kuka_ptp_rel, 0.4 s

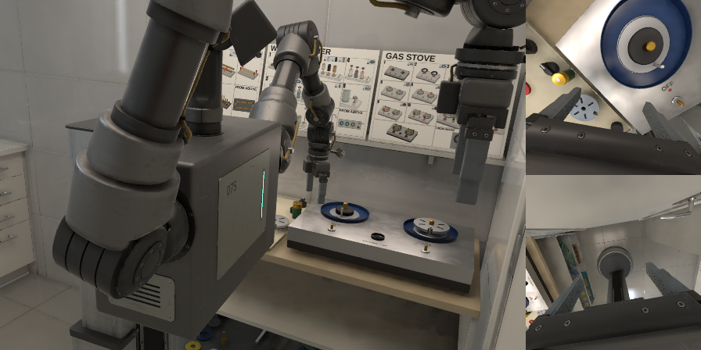R joints 164 -1 -141 92 -32 72 -172, 450 -77 479, 0 0 -100, 0 -100 0, 110. L joints 8 133 -84 111 -13 22 -58, 95 700 146, 1 0 -100, 54 -84 0, 110. Torso joints 722. Base. Camera 393 -643 631, -32 90 -30, 93 36 5

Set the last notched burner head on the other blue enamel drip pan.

R: PTP_REL {A1 0.05, A2 0.04, A3 0.02, A4 0.07, A5 -0.01, A6 -0.02, A7 0.01}
L: PTP_REL {A1 8.70, A2 -3.13, A3 -18.39, A4 -2.27, A5 5.78, A6 -2.93, A7 -3.58}
